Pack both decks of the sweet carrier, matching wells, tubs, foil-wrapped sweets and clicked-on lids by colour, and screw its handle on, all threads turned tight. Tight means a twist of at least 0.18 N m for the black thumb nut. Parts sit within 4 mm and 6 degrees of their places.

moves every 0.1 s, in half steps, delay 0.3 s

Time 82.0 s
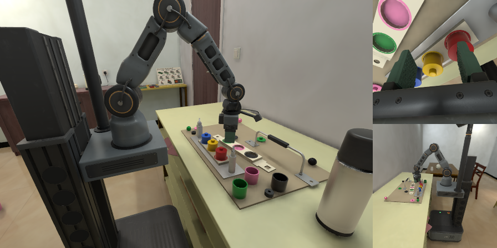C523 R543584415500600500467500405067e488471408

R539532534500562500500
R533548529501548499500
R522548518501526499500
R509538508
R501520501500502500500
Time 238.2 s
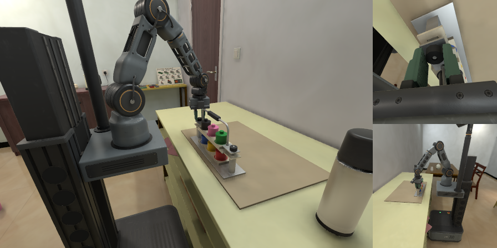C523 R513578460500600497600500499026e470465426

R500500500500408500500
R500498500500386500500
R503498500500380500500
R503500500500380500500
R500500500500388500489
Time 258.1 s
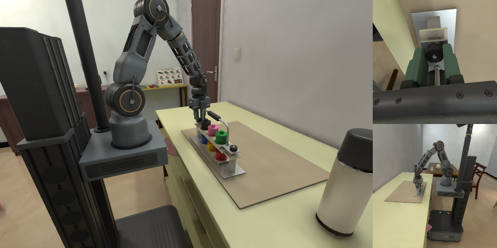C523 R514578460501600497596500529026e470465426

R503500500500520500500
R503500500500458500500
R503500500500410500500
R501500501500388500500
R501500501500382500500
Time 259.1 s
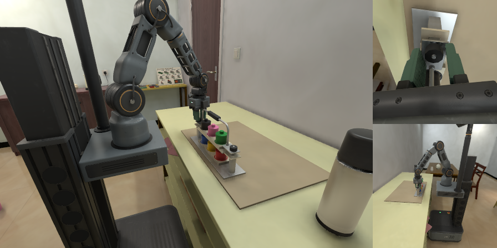C523 R514578460502600498575500566028e470465426

R500500500500590500500
R500500500500614500500
R500500500500618500500
R500500500500618500500
R500500500500610500510
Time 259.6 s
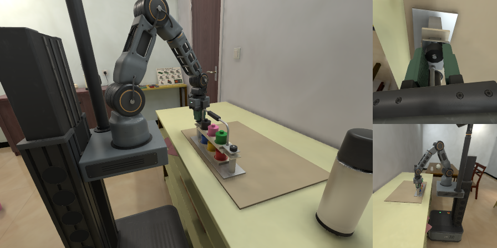C523 R514578460501600497587500549025e470465426

R501500501500572500508
R503500500500520500500
R503500500500458500500
R501500499500410500500
R501498501500386500500
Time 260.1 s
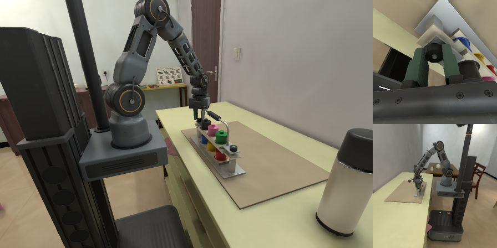C523 R513578460499600497594500467029e471465426

R501500501500382500500
R501500501500382500500
R500500500500390500489
R500500500500430500500
R500500500500482500500
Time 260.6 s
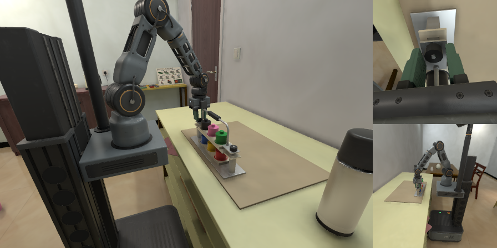C523 R514578460502600497587500549033e470465426

R500500500500542500500
R500500500500590500500
R500500500500612500500
R500500500500618500500
R500500500500618500500
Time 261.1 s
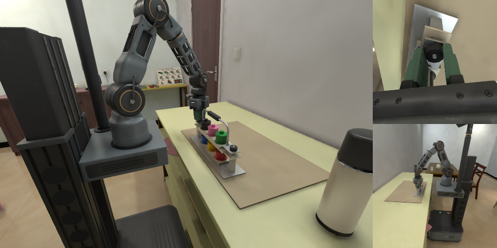C523 R514578460502600498576500565026e470465426

R500500500500610500510
R503500500500570500507
R503500500500520500500
R503500500501458499500
R503500500500410500500
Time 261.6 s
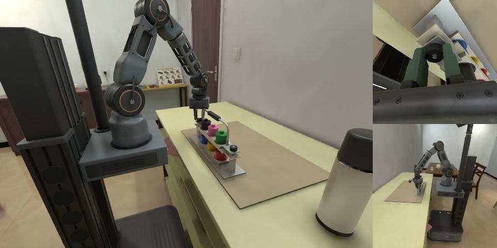C523 R513578460499600497596500472026e471465426

R503500500500388500500
R501500501500384500500
R501500501500382500500
R500500500500390500489
R500500500500430500500
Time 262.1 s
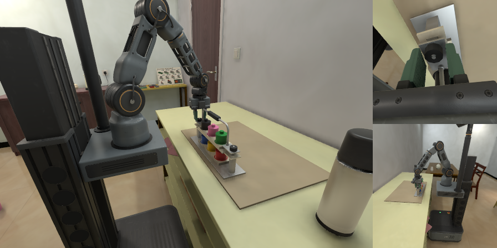C523 R514578460501600498596500529033e470465426

R501500499500480500500
R501500499500542500500
R501500499500590500500
R501500499500614500500
R501500499500618500500
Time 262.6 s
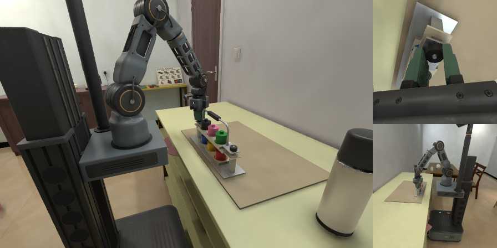C523 R514578460502600498563500577025e470465426

R500500500500618500500
R500500500500612500510
R503500500500574500507
R503498500500522500500
R503498500500460500500
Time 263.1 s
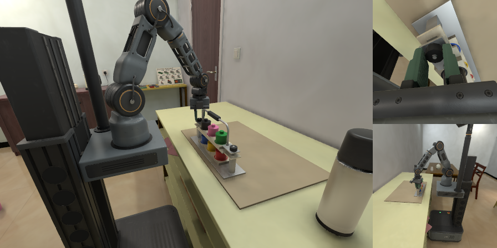C523 R513578460499600498599500488025e470465426

R504498498500412500500
R503500500500388500500
R501500501500382500500
R501500501500382500500
R500500500500390500489
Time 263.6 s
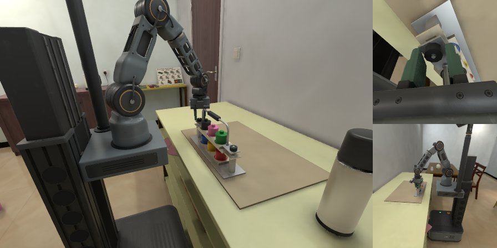C523 R514578460500600497600500508032e471465426

R500500500500430500500
hold
R500500500500496500500
hold
hold
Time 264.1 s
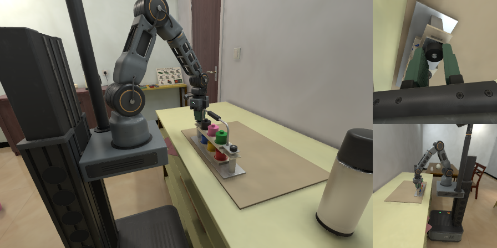C523 R514578460502600498560500580025e470465426

R500500500500546500500
R500500500500594500500
R500500500500616500500
R500500500500612500500
R501500501500586500500
R501500501500558500500
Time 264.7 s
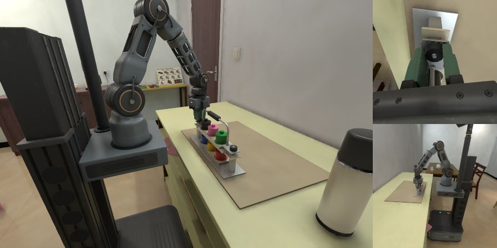C523 R514578460501600498588500548025e470465426

R501500501501542499500
R501500501501540499500
R501500501500540500500
R504500501500538500510
R500500500500486500507
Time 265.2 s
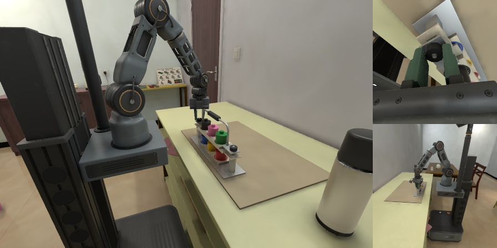C523 R513578460499600498599500487025e470465426

hold
hold
hold
hold
R500500500500462500500
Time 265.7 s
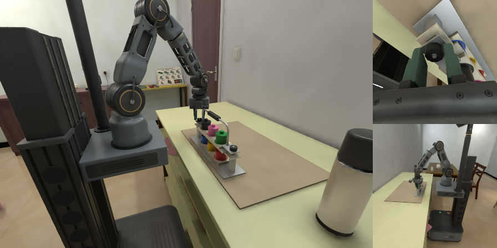C523 R513578460499600497599500483033e470465426

R500500500500428500486
R503500500500442500500
R500500500
R500500500500496500500
R500500500500502500500
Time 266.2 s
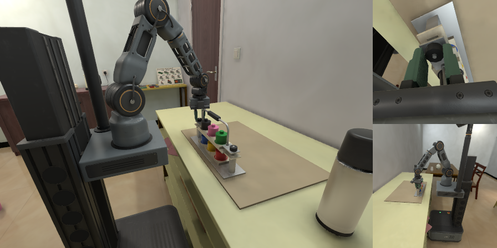C523 R513578460500600497599500514026e470465426

R500500500500510500500
R500500500500520500500
R500500500500526500500
R500500500500526500500
R500500500500516500500
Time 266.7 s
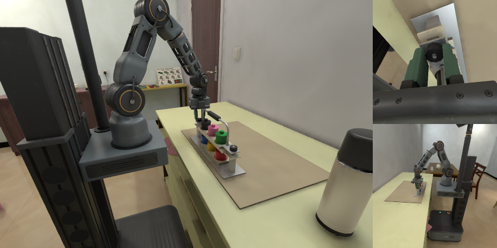C523 R513578460500600497599500514025e470465426

hold
R500500500500502500500
hold
hold
R500500500500500500490
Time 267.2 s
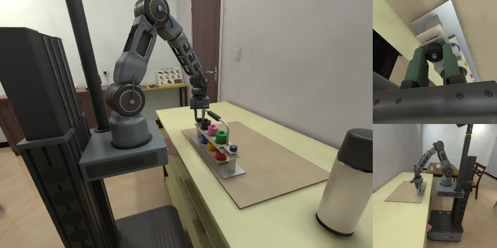C523 R513578460500600497600500499025e470465426

R500500500500502500500
R500500500500510500500
R500500500500520500500
R500500500500526500500
R500500500500526500500
R500500500500518500500
hold
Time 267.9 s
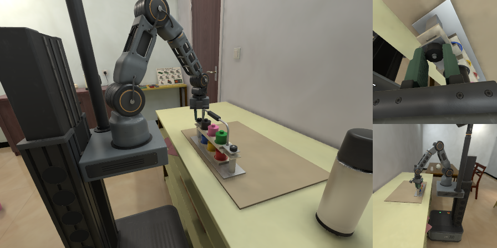C523 R513578460500600497600500490025e470465426

hold
R500500500500502500510
R500500500500502500509
hold
hold
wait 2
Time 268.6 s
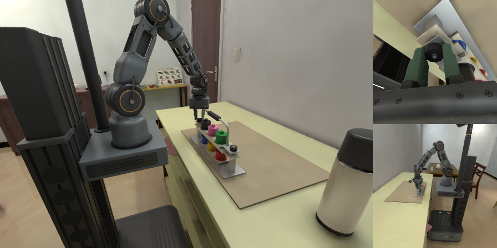C523 R513578460499600497598500481025e470465426

R500496500
R500482500
R499460499
R491430492
R484406485500500500540
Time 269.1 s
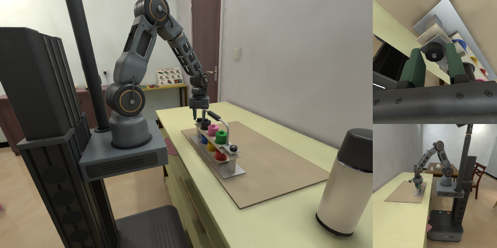C523 R513578460499600497598500480034e470465426

R468396473500500500540
R454402462500500500540
R442422454500500500540
R439444451499500501540
R449468460499500501537
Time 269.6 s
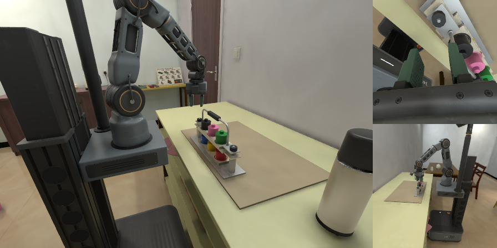C523 R508557456500600498598500480044e458459415

R464484471
R481496485
hold
R500500500
hold
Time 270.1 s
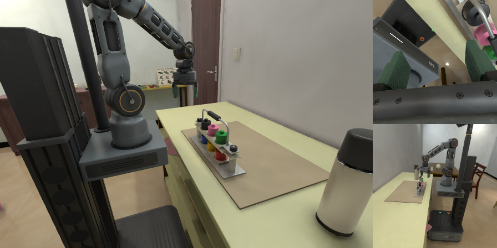C523 R496546446500600498598500480089e439457400

hold
hold
hold
hold
hold
